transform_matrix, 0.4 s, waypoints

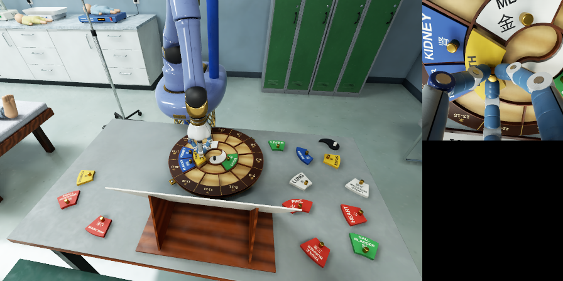R 389 169 56, -1 0 -100, 29 96 0, 7, tips 0 -11 146, 10 6 147, -10 5 147. Base. Camera 1004 338 659, -74 -15 -65, -17 98 -3
matrix: -0.957 0.291 -0.007 0.389 0.291 0.957 0.003 0.169 0.007 0.001 -1.000 0.056; gripper: 0.007; thumb: 0.000 -0.011 0.146; index: 0.010 0.006 0.147; middle: -0.010 0.005 0.147
base: 0.000 0.000 0.000

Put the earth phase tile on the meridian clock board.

matrix: -0.962 0.274 0.002 0.388 0.274 0.962 0.005 0.169 0.000 0.005 -1.000 0.046; gripper: 0.000; thumb: 0.000 -0.003 0.142; index: -0.002 -0.001 0.140; middle: 0.001 -0.001 0.140
